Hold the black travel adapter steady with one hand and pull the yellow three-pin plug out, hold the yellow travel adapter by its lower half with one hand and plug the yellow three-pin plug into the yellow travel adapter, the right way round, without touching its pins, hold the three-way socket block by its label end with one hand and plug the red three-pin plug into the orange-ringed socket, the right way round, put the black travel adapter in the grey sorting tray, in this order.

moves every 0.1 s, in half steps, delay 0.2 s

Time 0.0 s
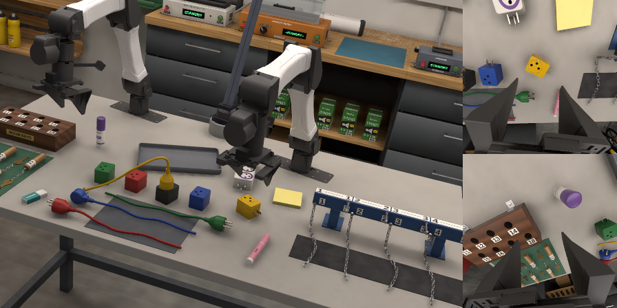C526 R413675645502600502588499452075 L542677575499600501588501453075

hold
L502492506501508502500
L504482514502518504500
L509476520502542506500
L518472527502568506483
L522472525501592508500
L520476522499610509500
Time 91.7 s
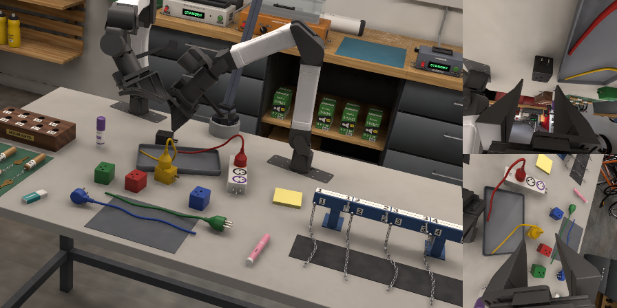C526 R477653622554581477526458413054 L485685666435575511487503401058

L494512502
hold
hold
L499518498
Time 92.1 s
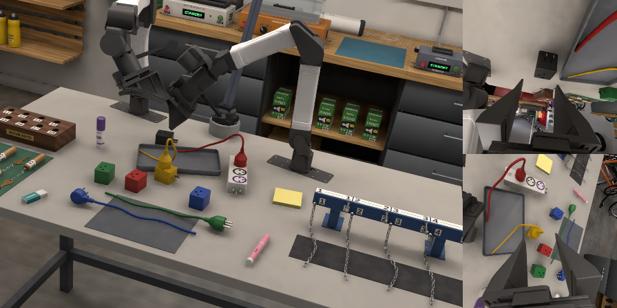C526 R477653622554581477526458413054 L483684667433573512488506401058

L498526496501500497500
L494538492498502496500
L486556488496504495500
L477572486
L470574487
L467566490496504500500
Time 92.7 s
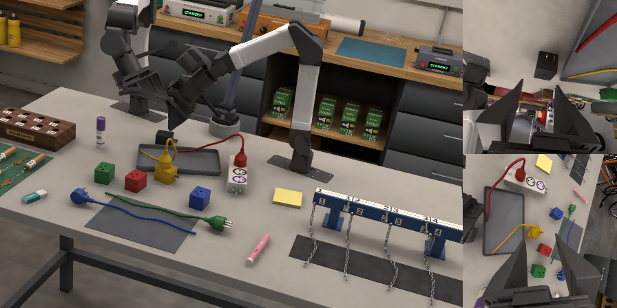C526 R477653622554581477526457413054 L482685667433573512488506401058

L463548494498504505500
L460532498
L462518499499502509500
hold
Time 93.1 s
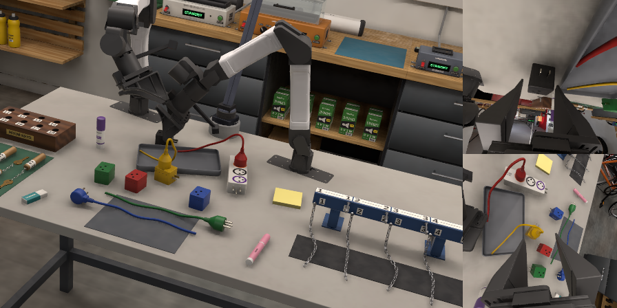C526 R477653622554581477526457413054 L479694666435575511488504401058

hold
hold
hold
L483500496500502504460
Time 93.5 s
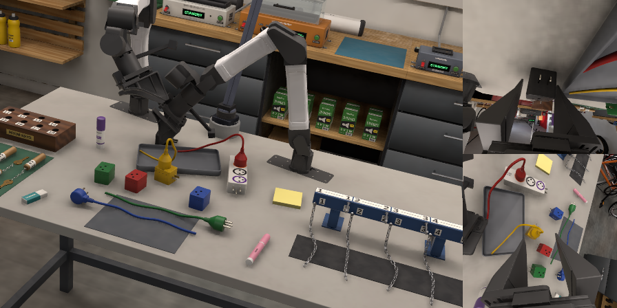C526 R477653622554581477526457413054 L476697666434574511488504401058

L483500496500502504460
L485500496500502504460
L486500497500502504490
L486500497500502504490
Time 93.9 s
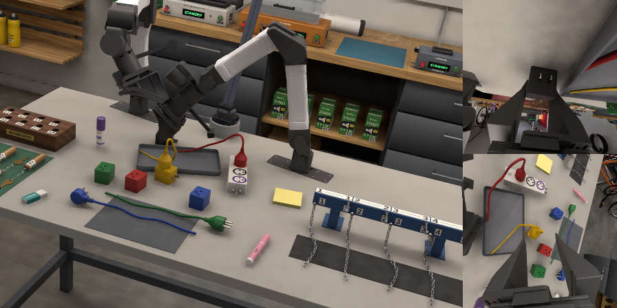C526 R477653622554581477526457413054 L476697666433574511488504401040

L486500497500502504490
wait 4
R481470491485502504500 L489480496
R468460486480506504500 L491458495
R453450481476512506500 L491432495
R443442479472514506500 L493410494
R451444482 L493400494
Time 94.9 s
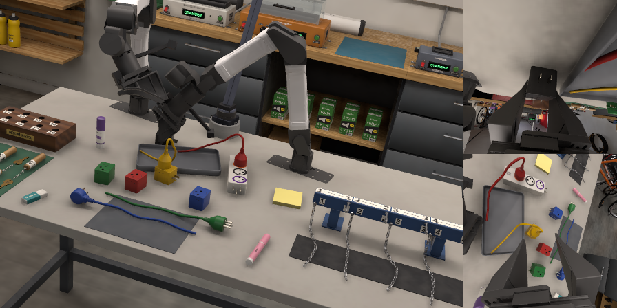C526 R476653621553581475525457413054 L476696666434574511487504401040

R466452486476506506500 L499404494
L517434488501500502500
L540466483500496496500
L572464469499492492500
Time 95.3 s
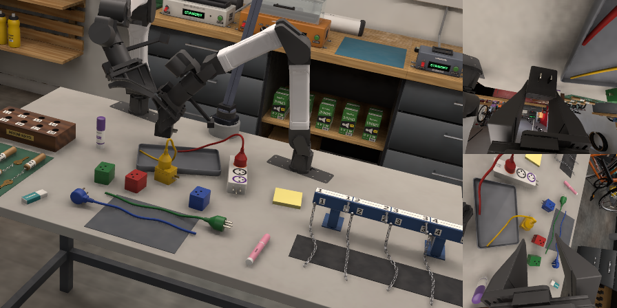C526 R469649620551580467520452415054 L475686666432572512487504401040

L601446452499488494500
L626434424500484496500
L628434397501480497500
L585474374501474497500
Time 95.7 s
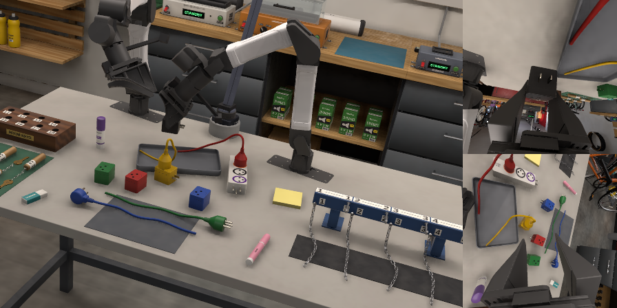C526 R469649620551580467520452415054 L482681663433574510490504401040

L537534369500474496500
L494592394501478491500
L468626426502484490500
L459618461502492495500
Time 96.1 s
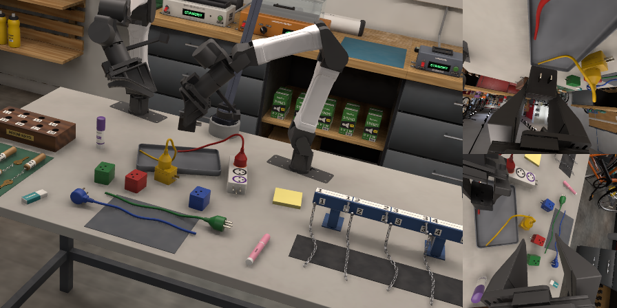C526 R469649620551579467520452415054 L493674645430571500505505400040

L462588482
L469548494
L472518497499500513500
hold
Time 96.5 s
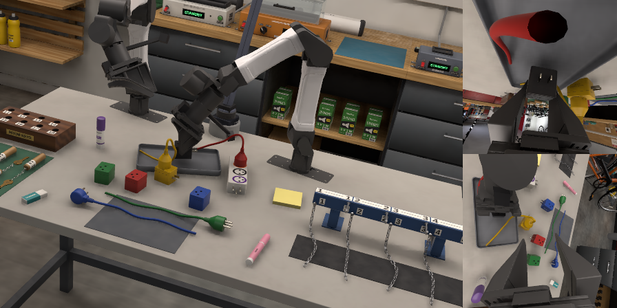C526 R469649620551579467520452415054 L491692638437578496511505401040

hold
hold
hold
hold
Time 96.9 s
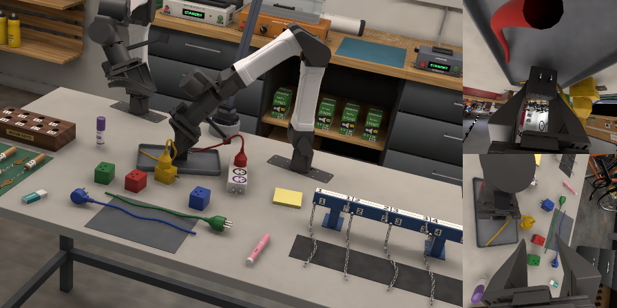C526 R469649620551579467520452415054 L488692638433574496511505401040

L501522506502504499500
L501534513503508497500
L506550515501510493500
L508560514502510490500
L509556511
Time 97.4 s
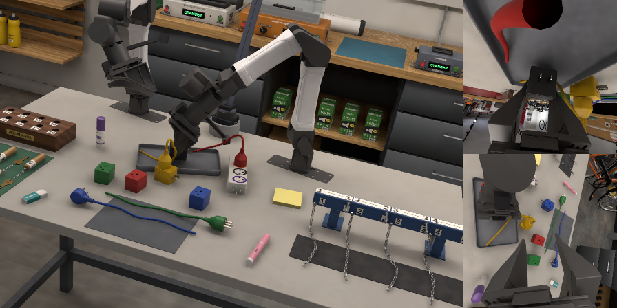C526 R469648620551579467520452415054 L488692638433574496511505401040

L507542510499508494519
L511538511501506493500
L513534510501506493500
L506518508
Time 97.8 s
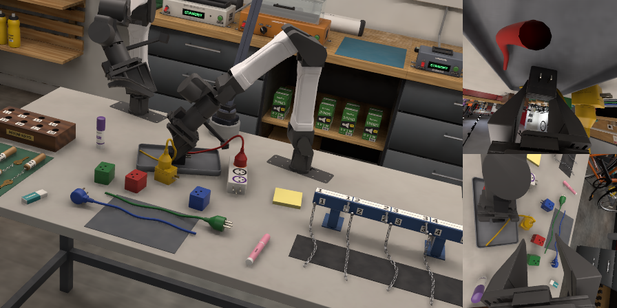C526 R469648620551579467520452415054 L487696639433574498509505401048

L501506508500506500500
L506494508
L510476509501506502500
L515450504500504504500
L518420501499504507500
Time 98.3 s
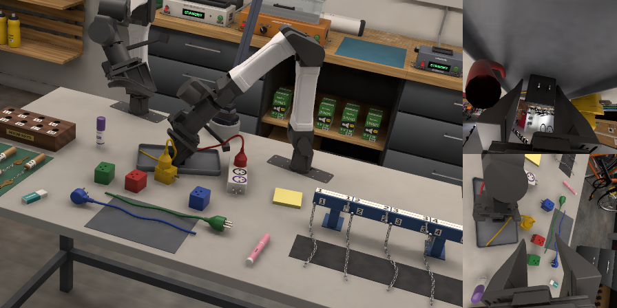C526 R469648620551579467520452415054 L488699639435576498509505401059

L526388495499502509500
L534366492499500509500
L543342488499498509500
L560326483499494507500
